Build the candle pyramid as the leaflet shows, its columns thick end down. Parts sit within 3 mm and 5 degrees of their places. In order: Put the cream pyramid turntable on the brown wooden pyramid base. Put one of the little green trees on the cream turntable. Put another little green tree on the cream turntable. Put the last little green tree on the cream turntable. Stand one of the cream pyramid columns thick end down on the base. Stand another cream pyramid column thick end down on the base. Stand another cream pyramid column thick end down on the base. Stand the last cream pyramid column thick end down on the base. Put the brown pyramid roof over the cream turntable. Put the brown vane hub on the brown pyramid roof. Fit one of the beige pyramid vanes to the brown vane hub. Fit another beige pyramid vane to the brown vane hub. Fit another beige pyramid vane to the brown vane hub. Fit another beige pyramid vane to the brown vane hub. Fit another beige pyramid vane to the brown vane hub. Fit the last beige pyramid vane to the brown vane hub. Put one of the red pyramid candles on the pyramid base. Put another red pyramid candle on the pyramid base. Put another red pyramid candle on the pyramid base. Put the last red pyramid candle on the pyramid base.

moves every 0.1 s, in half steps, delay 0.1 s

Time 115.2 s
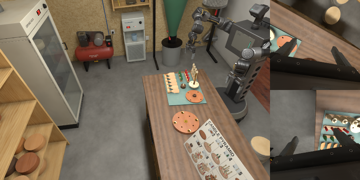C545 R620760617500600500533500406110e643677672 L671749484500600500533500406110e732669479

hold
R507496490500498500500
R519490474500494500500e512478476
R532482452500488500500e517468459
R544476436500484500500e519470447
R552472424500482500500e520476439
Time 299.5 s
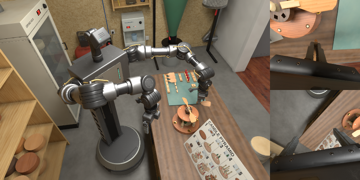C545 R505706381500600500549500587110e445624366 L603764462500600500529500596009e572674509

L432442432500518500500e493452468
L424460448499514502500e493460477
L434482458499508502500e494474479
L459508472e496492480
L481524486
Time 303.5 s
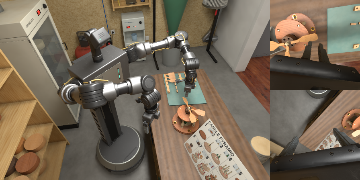C545 R505705381500600500549500587110e445624366 L580752476500600500533500594021e570663532

L474536614500488500500e466524607
L476538614500486500500e459526602
L476538614499486502500
L476538614501488503500
L477536612502488501500
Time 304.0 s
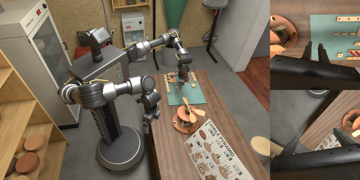C545 R504706381500600500549500587110e445625366 L574761504500600499522501598021e560671560

L476538614503486499500
L475538612500486500500
L473538615500486500500
L476538614500488500500e419512577
L476538614500488500500e422500565
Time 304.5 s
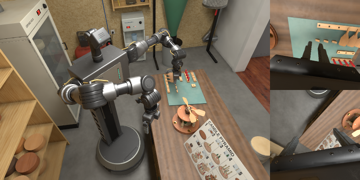C545 R505705381500600500549500587110e445624366 L568771533500600500511500599021e543679583

L478536615502488501500e425498556
L479538613501488498500e425504550
L478544608501490498500e432506541
L480550596500494500500e448504530
L484550575500496500500e470508516
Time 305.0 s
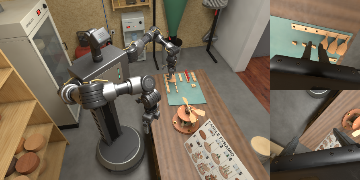C545 R505705381500600500549500587110e445624366 L562781561500600500501500600021e524680597

L490546545
L496534518
L499518504
hold
L500500500
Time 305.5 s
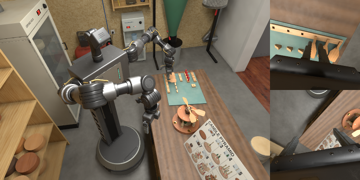C545 R505706381500600500549500587110e445624366 L560791572500600500499500600021e521682598

hold
hold
L501508498
L501518498502502501500
L501526498
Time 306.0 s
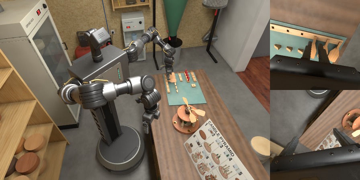C545 R505705381500600500549500587110e445624366 L560791572500600500499500600021e522682598

L501530498
L500532500
L500530500
L498522499e518498489
L500516500e518492489
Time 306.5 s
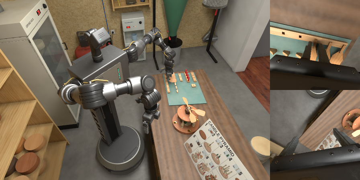C545 R505705381500600500549500587110e445624366 L560799572499600501500499600021e527683595

Le516492490
L500504500
L498502499
hold
hold
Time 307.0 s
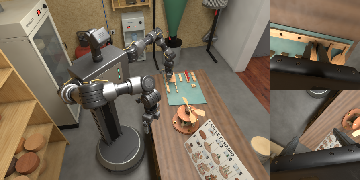C545 R505705381500600500549500587110e445624366 L560801572499600501500499600021e530682592

L500500500500502500479
hold
L500500500500500500500
hold
L500498500
L500492500e499490502
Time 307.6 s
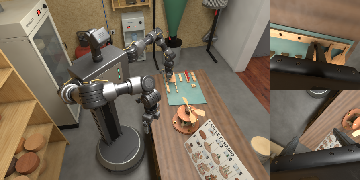C545 R505705381500600500549500587110e445624366 L560801572499600501501499600009e531682592

L498484499e497488503
L498480499e494488504
L500478500e494488504
L500486500e494492504
hold
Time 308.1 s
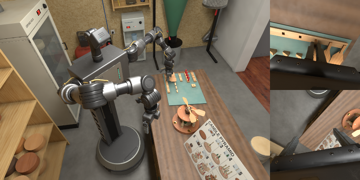C545 R505705381500600500549500587110e445624366 L560798572500600501501499600009e529679593

L500498500
hold
hold
L497484489500502500500
L495468471500506500500
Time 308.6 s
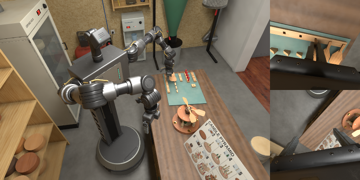C545 R505705381500600500549500587110e445624366 L560797572499600501501499600009e529679594

L490458440500518500500
L486458414500532500500
L484460394500552500500
L484466392500566500500
L486472395500578500500
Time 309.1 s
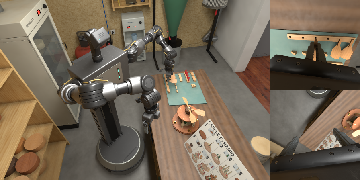C545 R504705381500600500549500587110e445624366 L558788556500600501522499598009e531677593

L485478403498580499500
L484480405498582499500
L484478405498582499500
L485478403500582500500
L485480403500582500500
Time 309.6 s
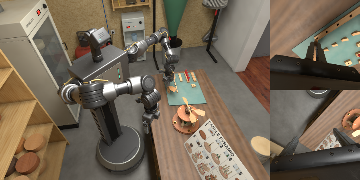C545 R504705381500600500549500587110e445624366 L554782531501600499579500561009e544679582

L485482403498582499500e564504420
L485482403497582501500e561500415
L487480403497582501500e558498405
L487480403499582502500e555498400
L489480404498582499500e549490398
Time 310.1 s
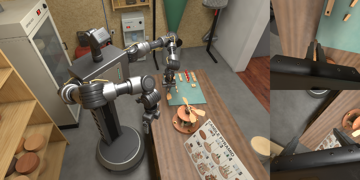C545 R505705381500600500549500587110e445624366 L550777507500600498600500494009e560680561

L489478402498582499500e544488396
L493476405497582501500
L497476405499582502500
L500474403499582502500
L503470406498582499500
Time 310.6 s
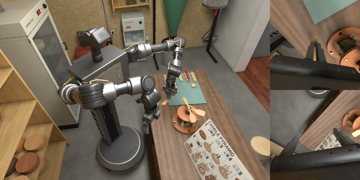C545 R505705381500600500549500587110e445624366 L548771483497600498571500429009e570677536

L508466408498582499500e510470409
L518464411500582500500
L533458418499582502500
L546452429499582502500e496452440
L568444446499574502500e493438456
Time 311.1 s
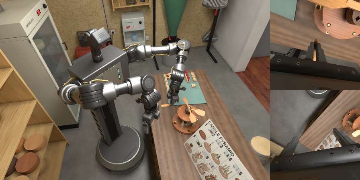C545 R504705381500600500549500587110e445624366 L552763460496600500508500400009e572671513

L584444462500564500500e491442468
L589458472498546499500e493462477
L578482479498528499500
L550508487501514498500
L523524495
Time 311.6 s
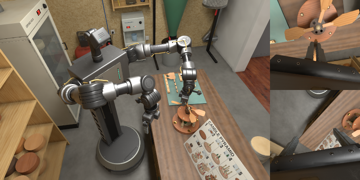C545 R504705381500600500549500587110e445624366 L571752450495600501461499408009e570660505

L504522499
hold
hold
hold
hold
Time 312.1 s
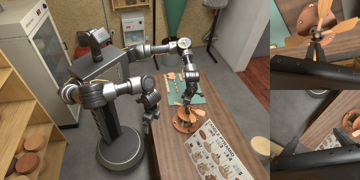C545 R504705381500600500549500587110e445624366 L574756450496600502458500409009e571662503

L500500500499500502500
L498500499500500506500
L497502501502500507500
L497506501
L499510502
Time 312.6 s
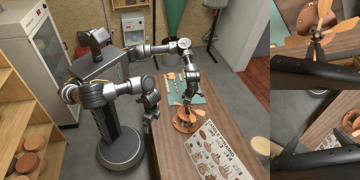C545 R505705381500600500549500587110e445624366 L573756450493600502458499409009e571662503

L498512499
L500512500
L500512500
L499512502
L497510501
